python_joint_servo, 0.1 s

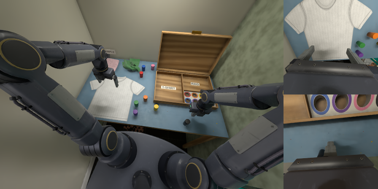R joints -5 32 -10 118 -29 33 12, 397 -226 44, -1 0 -100, 16 -99 0, 0. L joints 14 11 -2 107 -22 58 -5, 389 353 174, 0 0 -100, 0 -100 0, 110. Torso joints 465. Base. Head 17 57. Camera 39 21 706, 52 16 -84, 29 -96 0
right.servo_j([-0.085, 0.560, -0.169, 2.051, -0.499, 0.578, 0.212])
right.gripper.move(0.000)
left.servo_j([0.244, 0.194, -0.039, 1.867, -0.388, 1.016, -0.086])
left.gripper.move(0.110)
torso.move(0.465)
base.move(0.000, 0.000, 0.000)
head.move(0.298, 0.995)

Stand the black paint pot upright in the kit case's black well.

right.servo_j([-0.086, 0.553, -0.167, 2.051, -0.496, 0.586, 0.210])
right.gripper.move(0.007)
